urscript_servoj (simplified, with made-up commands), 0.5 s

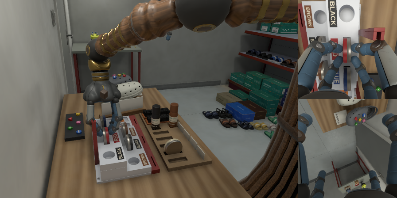R joints 83 90 -71 127 79 -96 83, 591 -475 414, 37 -17 -91, 67 -63 39, 195, tips 0 -110 179, 109 0 179, 0 109 179, -109 0 179. L joints 13 91 -116 67 95 -81 -67, 781 103 109, -7 26 -96, 51 84 19, 32, tips 0 26 177, 26 -3 177, 3 -25 177, -24 2 177. Torso joints 369. Camera 646 774 531, -3 -91 -40, -100 2 3
right: servoj([1.4480, 1.5748, -1.2402, 2.2150, 1.3812, -1.6682, 1.4544])
right: rq_move(0)
right: set_thumb([0.000, -0.110, 0.179])
right: set_index([0.109, 0.000, 0.179])
right: set_middle([0.000, 0.109, 0.179])
right: set_ring([-0.109, 0.000, 0.179])
left: servoj([0.2267, 1.5910, -2.0180, 1.1673, 1.6652, -1.4213, -1.1709])
left: rq_move(214)
left: set_thumb([0.000, 0.026, 0.177])
left: set_index([0.026, -0.003, 0.177])
left: set_middle([0.003, -0.025, 0.177])
left: set_ring([-0.024, 0.002, 0.177])
set_torso([0.369])

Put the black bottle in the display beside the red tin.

right: servoj([1.4485, 1.5750, -1.2395, 2.2162, 1.3816, -1.6685, 1.4550])
left: servoj([0.2814, 1.6597, -1.9933, 1.3126, 1.6919, -1.3852, -1.0590])
left: rq_move(191)
left: set_thumb([0.000, 0.035, 0.178])
left: set_index([0.035, -0.001, 0.178])
left: set_middle([0.000, -0.036, 0.178])
left: set_ring([-0.035, 0.000, 0.178])
